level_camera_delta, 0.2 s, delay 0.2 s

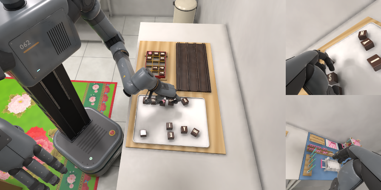R -238 434 130, 0 100 -1, 82 -1 -57, 96, tips 17 -13 122, 29 106 123, 6 107 125, -18 107 121. L 88 830 510, 0 100 2, -99 0 -15, 21, tips 17 -20 108, 26 -72 109, 6 -43 75, -13 -40 67. Camera 890, -3 83 56, 100 3 0

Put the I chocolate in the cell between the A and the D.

R499500499500500500500 L504501413499497500501t500501500i500500500m500500500r500500500
